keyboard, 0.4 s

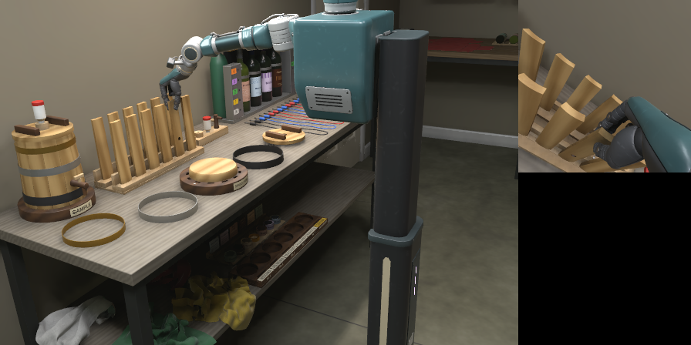R -322 471 1825, -1 100 0, -85 -1 52, 8, tips 15 32 125, 24 54 127, 6 55 125, -10 40 65, -21 39 59. Base. Camera 676, -2 37 93, 100 4 0

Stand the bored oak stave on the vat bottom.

> d1 r27 s1 x8 thumb 0 4 -1 index 0 -2 -1 middle 0 -2 -1 ring 0 0 -3 little 1 0 -2
